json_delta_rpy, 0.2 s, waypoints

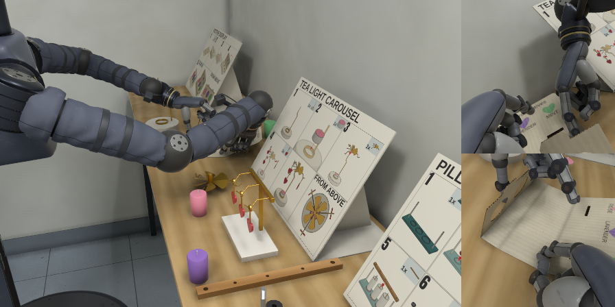R 581 -21 796, -41 -2 -91, 32 93 -17, 0, tips 33 78 95, 29 110 121, 5 40 64, -10 38 59, -22 37 55. L 567 106 848, 32 -42 -85, -77 41 -50, 70, tips 15 10 123, 15 -106 124, 6 -44 74, -10 -40 66, -22 -39 60. Base. Camera 155 -1129 1355, 34 85 -42, 93 -38 -2

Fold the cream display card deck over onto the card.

{"right": {"position": {"x": -2.5, "y": -3.5, "z": -10.2}, "rotation": {"roll": -2.4, "pitch": 0.9, "yaw": 0.3}, "thumb": {"thumb_x": 0.3, "thumb_y": -0.6, "thumb_z": -0.4}, "index": {"index_x": -3.9, "index_y": -10.0, "index_z": 2.7}, "middle": {"middle_x": 0.0, "middle_y": 0.0, "middle_z": -0.1}, "ring": {"ring_x": -0.1, "ring_y": 0.1, "ring_z": -0.2}, "little": {"little_x": 0.2, "little_y": 0.0, "little_z": 0.0}}, "left": {"position": {"x": 11.3, "y": -4.5, "z": -0.8}, "rotation": {"roll": 2.5, "pitch": 4.8, "yaw": 0.1}, "grip": 0.71, "thumb": {"thumb_x": -0.3, "thumb_y": -1.3, "thumb_z": 0.2}, "index": {"index_x": 0.1, "index_y": 0.0, "index_z": 0.0}, "middle": {"middle_x": 0.0, "middle_y": 0.2, "middle_z": -0.8}, "ring": {"ring_x": 0.0, "ring_y": 0.0, "ring_z": -0.7}, "little": {"little_x": 0.5, "little_y": 0.0, "little_z": -0.6}}}
